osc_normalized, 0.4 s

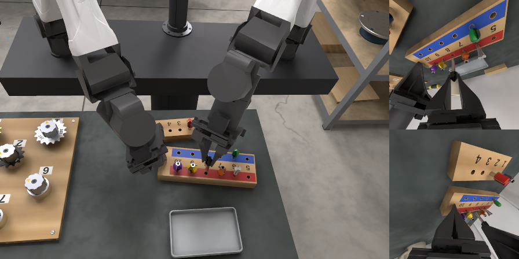R 365 -52 26, 26 48 -84, -19 87 45, 0. L 406 38 77, 52 -33 -79, 55 84 1, 17. Camera 684 -69 577, -57 14 -81, 9 99 10

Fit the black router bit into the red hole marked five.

[0.000, 0.000, 0.000, 0.000, 0.000, 0.000, 1.00, 0.032, 0.017, 0.048, -0.012, 0.010, 0.000, 0.82]
